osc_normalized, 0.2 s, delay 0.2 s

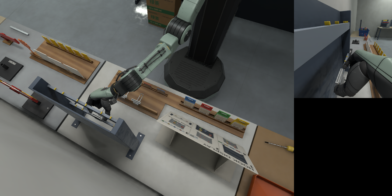R 900 -182 206, 60 2 -80, 6 -100 2, 43, tips 19 14 149, 20 98 150, 8 53 88, -13 49 78. Base. Camera 972 217 997, -30 -28 -91, -53 85 -8

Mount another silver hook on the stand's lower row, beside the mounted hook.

[-0.229, 0.012, 0.000, 0.000, 0.000, 0.000, 0.27, 0.000, 0.000, 0.000, 0.000, 0.000, 0.000, 0.000, 0.000, 0.000, 0.000, 0.000, 0.000, 0.000, 0.000, 0.000]
